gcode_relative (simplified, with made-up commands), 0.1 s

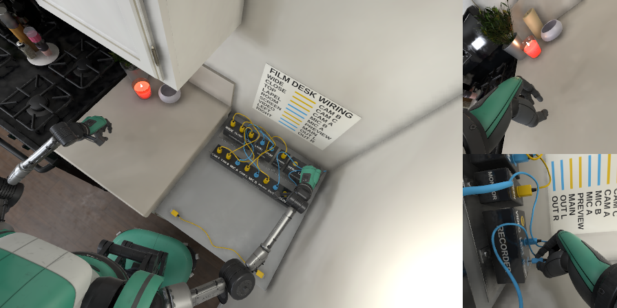R 651 -688 91, 38 -66 -65, 92 25 29, 0, tips 6 38 123, 17 55 127, 6 45 63, -10 44 56, -22 42 51. L 559 205 102, -1 0 -100, -100 0 1, 9, tips 15 -30 124, 15 -65 125, 6 -43 74, -10 -40 66, -21 -39 60. Base. Camera 268 -336 1028, 36 2 -93, 27 -96 8

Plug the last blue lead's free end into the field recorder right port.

T1 G91 G1 X-0.7 Y-0.3 Z-0.2
